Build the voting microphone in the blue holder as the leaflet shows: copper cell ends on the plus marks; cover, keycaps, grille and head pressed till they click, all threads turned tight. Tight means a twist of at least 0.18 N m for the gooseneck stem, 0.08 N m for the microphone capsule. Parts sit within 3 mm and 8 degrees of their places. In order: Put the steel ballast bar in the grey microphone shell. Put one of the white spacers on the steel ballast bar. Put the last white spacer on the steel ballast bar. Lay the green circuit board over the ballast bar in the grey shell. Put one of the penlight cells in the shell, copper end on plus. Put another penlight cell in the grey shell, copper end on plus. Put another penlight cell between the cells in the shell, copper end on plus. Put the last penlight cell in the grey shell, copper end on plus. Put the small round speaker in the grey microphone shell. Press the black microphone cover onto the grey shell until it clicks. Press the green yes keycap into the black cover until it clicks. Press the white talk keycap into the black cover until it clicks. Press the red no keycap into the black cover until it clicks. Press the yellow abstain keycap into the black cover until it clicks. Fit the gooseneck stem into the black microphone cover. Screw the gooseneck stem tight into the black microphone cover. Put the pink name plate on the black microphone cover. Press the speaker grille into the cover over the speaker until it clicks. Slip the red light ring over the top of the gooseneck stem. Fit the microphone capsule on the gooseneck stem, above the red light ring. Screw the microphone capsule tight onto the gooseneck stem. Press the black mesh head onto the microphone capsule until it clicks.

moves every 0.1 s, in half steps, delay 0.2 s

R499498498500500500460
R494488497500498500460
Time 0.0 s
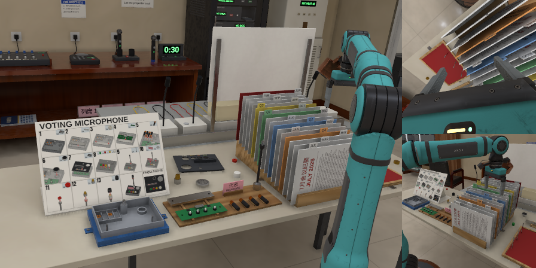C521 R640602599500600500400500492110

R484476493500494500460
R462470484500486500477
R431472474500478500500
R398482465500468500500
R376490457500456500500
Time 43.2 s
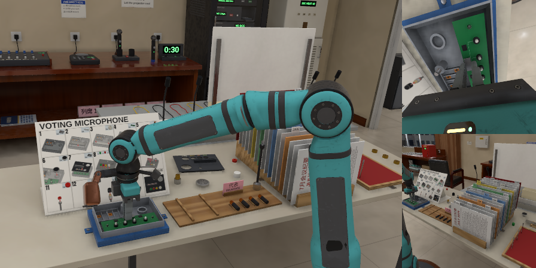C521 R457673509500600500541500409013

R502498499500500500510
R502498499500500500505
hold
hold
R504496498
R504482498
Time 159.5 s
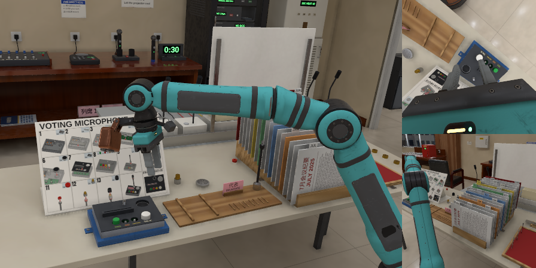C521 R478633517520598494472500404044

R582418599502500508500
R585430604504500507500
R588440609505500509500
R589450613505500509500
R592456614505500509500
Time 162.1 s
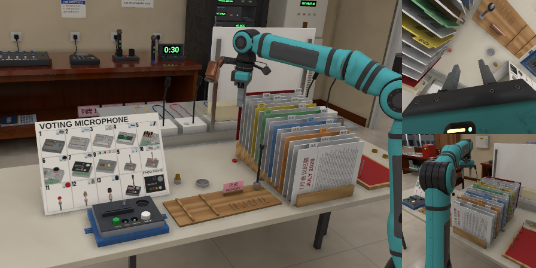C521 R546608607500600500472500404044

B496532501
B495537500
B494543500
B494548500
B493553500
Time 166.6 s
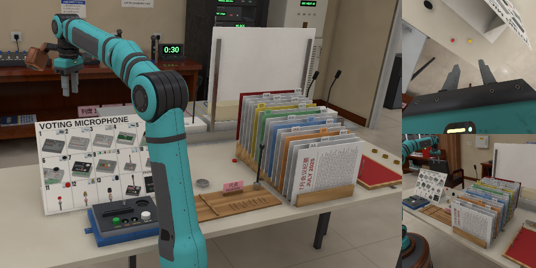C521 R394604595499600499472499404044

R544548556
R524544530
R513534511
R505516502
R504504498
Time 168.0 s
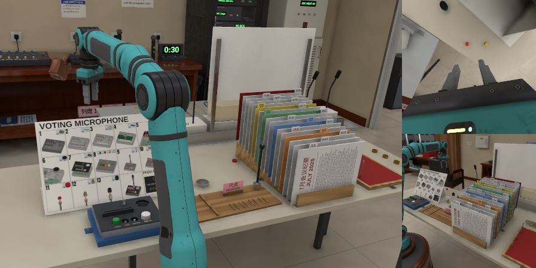C521 R406615610500600500471500404044

R504604507
R505626504
R504638503
R504642503
R503636501
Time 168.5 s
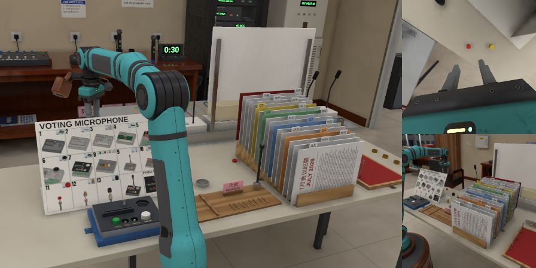C521 R406636612500600500471500404044

R503626501
R502606499
R502586499
R503558496
R504538498
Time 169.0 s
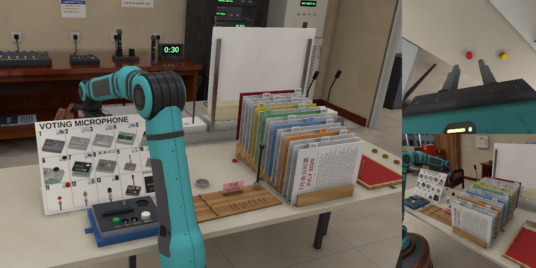C521 R406666613500600500471500404044

R502516499
R502506499
hold
hold
hold
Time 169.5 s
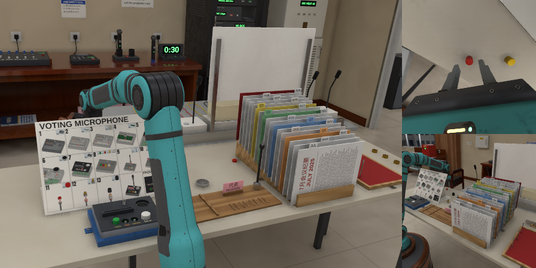C521 R406673613500600500471500404044

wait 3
R501516497
R501534497
R501540497
R502528499
R502512499
R502502499500500500467
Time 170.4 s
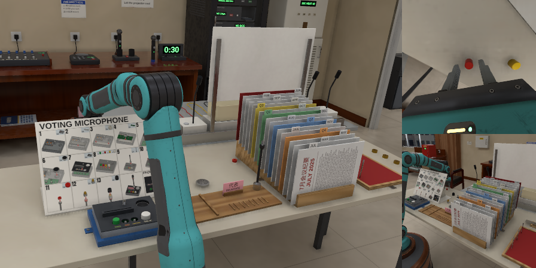C521 R406679613500600500471500404044

hold
hold
hold
R502494499
R502482499
R502462499
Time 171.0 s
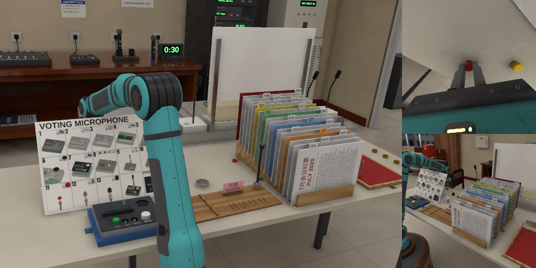C521 R406680613500600500471500404018

R503434496
R503408494
R506382490500498500500
R507364484
R512354475500496500500
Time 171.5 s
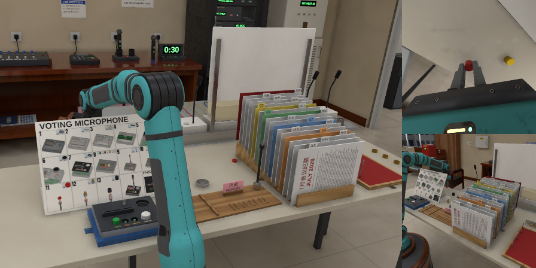C521 R406670612500600500471500404018

R517354465
R522358453500496500500
R527362442
R533370427500496500500
R539380417500496500500
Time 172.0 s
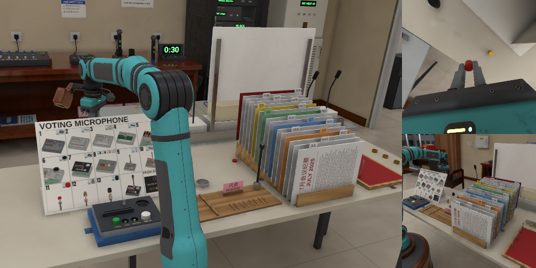C521 R409638607500600500473500404018

R545394402499496498500
R549408391499496498500
R555426381497496499500
R560440373498494501500
R562458368
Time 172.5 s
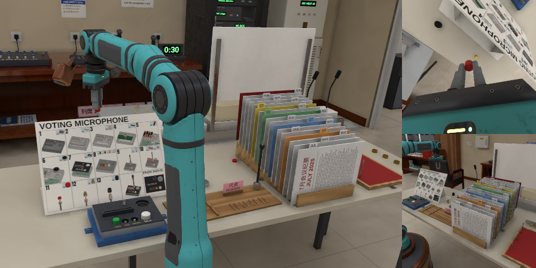C521 R417612587500600501476501403018

R563470365500496500500
R562482363500496500500
R564492362500494500500
R564506362
R564518364497496499500
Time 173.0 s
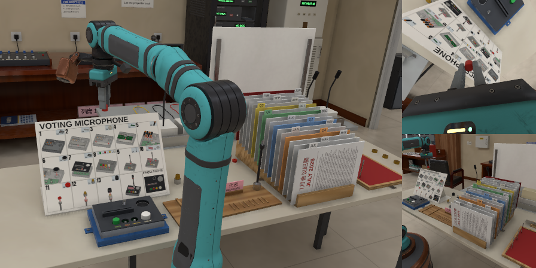C521 R431603557500600501480501402018

R562534368497496499500
R559550374498496501500
R554570382498496501500
R549588393498496501500
R540606407500496500500
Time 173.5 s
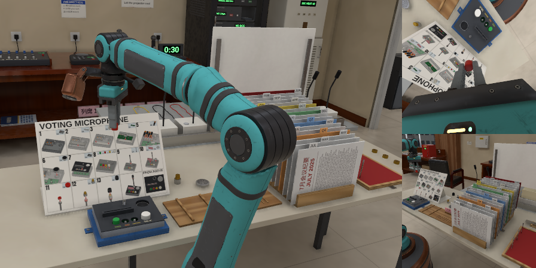C521 R445609527500600501484501401018

R535618422500496500500
R528630439
R521636454498496501500
R514636467
R508630477
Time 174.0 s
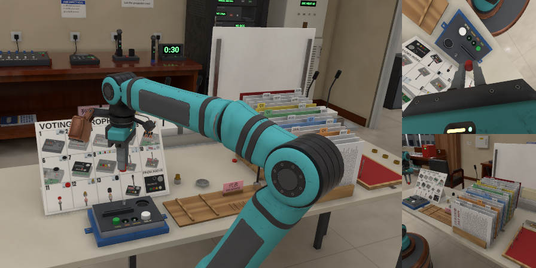C521 R454634506501600501487501401018

R505612488500498500500
R503592494
R501564497
R499540498
R499518498
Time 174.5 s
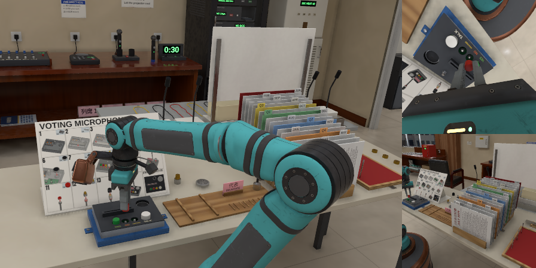C521 R457662502501600500489500401018

R499506498
hold
hold
hold
hold
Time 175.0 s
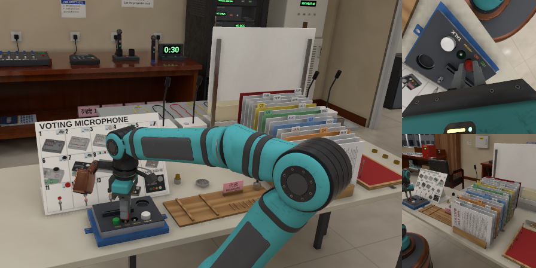C521 R457667502500600500489500401018

hold
R497500499
hold
hold
R498500501
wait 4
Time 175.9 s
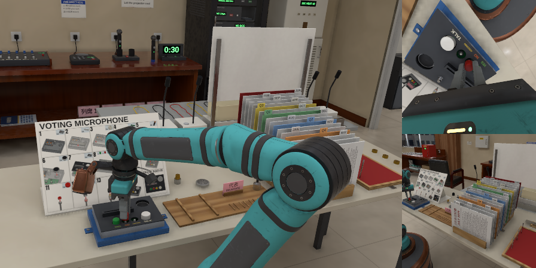C521 R456668502500600500489500401018

hold
R501498497
R500498496
R500500496
R501506497
R501510497
R499512498
R499512498
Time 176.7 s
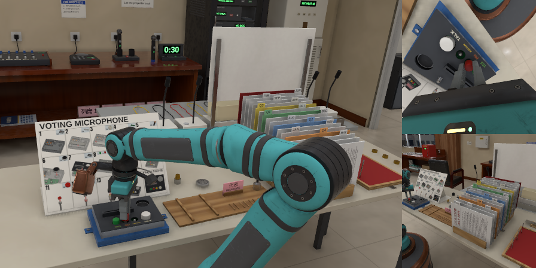C521 R456668501500600500489500401018

R500512500
R500512500501500502500
R500512500
R499510498
hold
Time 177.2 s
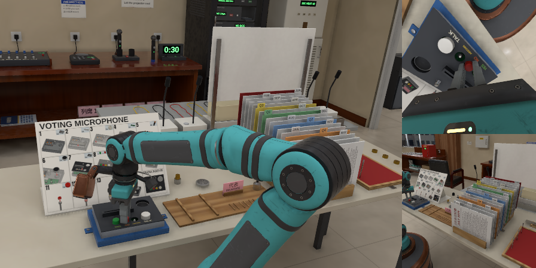C521 R456671501500600500489500401018

hold
R500504500
R500502500
R499498498
hold
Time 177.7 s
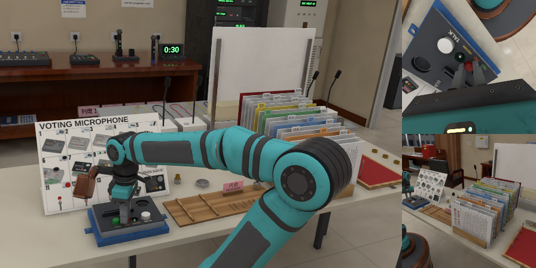C521 R456671501500600500489500401018

R499496498
hold
hold
R500498500
hold
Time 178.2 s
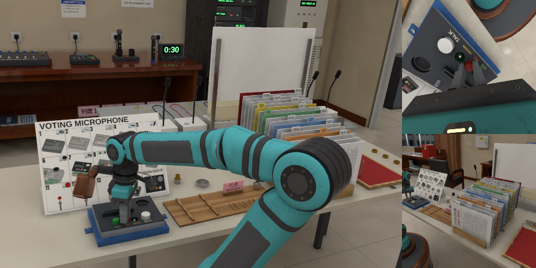C521 R456671501500600500489500401018

R500498500500500500510
R499498498500500500506
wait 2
R500492500
R500476500
R500452500
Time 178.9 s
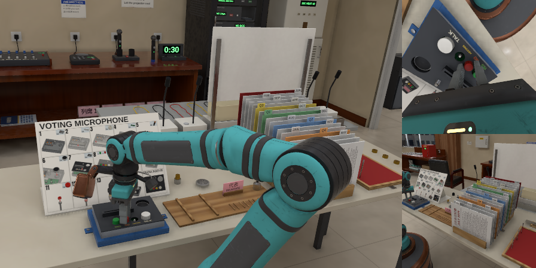C521 R456671501500600500489500401024

R497428499499502498500
R496404502500504496500
R494382506500508496500
R491366512500512496500
R486360519499514494500
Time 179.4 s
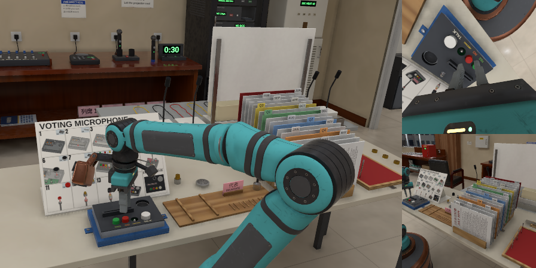C521 R456659501500600500488500401024

R478360530498516492500
R470366541498516492500
R462374555497518490500
R453384567497520490500
R441400580497520490500
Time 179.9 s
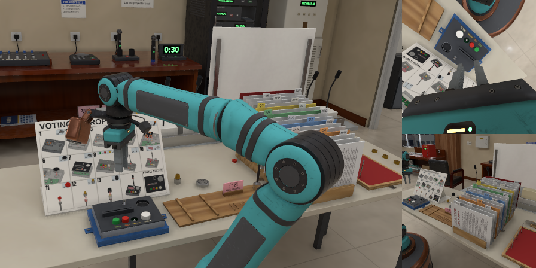C521 R453628507504600499477500403024

R432416592497520490500
R423436601497522490500
R421454610497522490500
R419470613497522490500
R417484614497522490500
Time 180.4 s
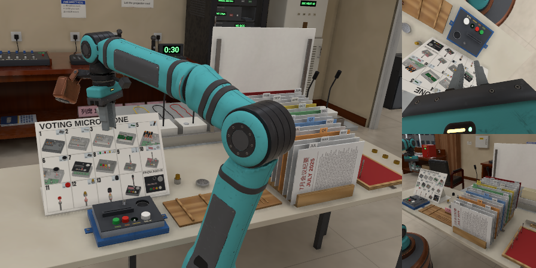C521 R439605525511599495462500408024

R417498614496524489500
R417510614495524491500
R419524613495522491500
R419536611495522491500
R424552606495522491500
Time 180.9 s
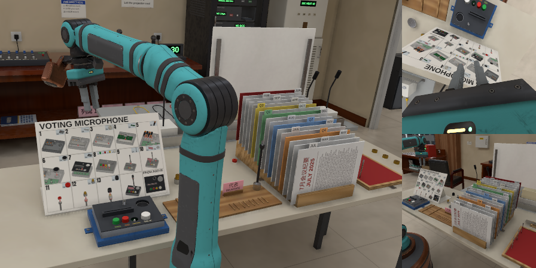C521 R420602551517598489446500416024

R429568599493522492500
R438584587494520494500
R444600576494520494500
R453612564495520496500
R461622553495518496500
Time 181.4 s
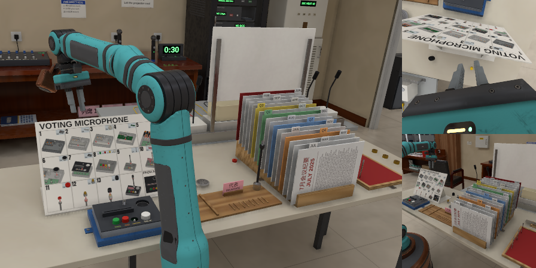C521 R403615575521596481432500427024

R469628540495516496500
R475632530495516496500
R484634520496516497519
R490628515496514497500
R495614507497510499500
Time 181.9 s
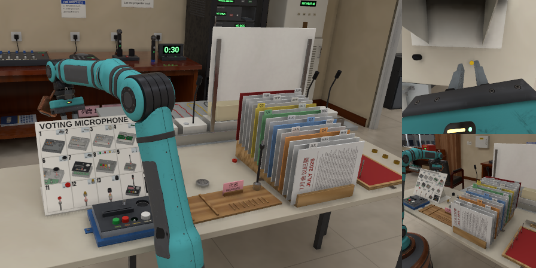C521 R393644587522594473422500438024

R497594504499508498500
R500570500
R502548499500502500500
R504526498
hold
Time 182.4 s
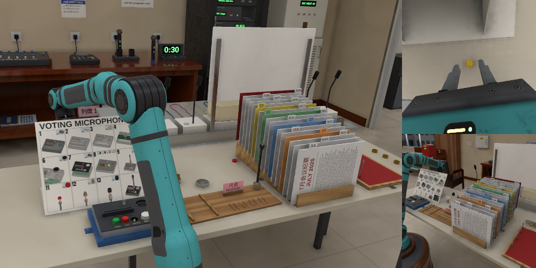C521 R392669590521593469417500444043

R502500499
hold
hold
hold
hold
R504496498
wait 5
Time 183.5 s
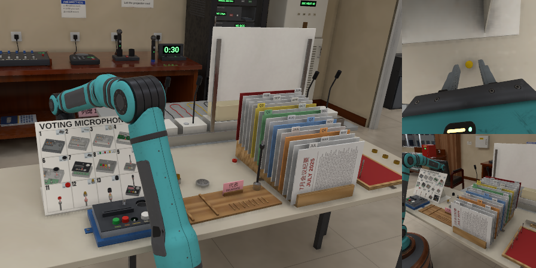C521 R392673589521593469417500444043

hold
R504514498
R504530498
R504536498
R502526499
R502512499
R502502499500500500467
hold
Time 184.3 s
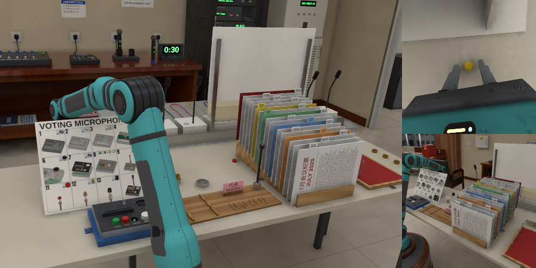C521 R392678589521593469417500444043

hold
hold
hold
hold
R502494499
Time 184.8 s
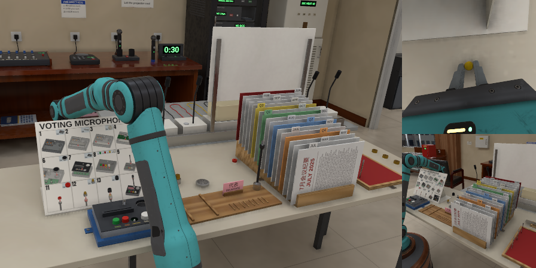C521 R392679590521593469417500444018

R502482499
R504462498
R504434498500498500500
R504408498500494500500
R507382496500484500500
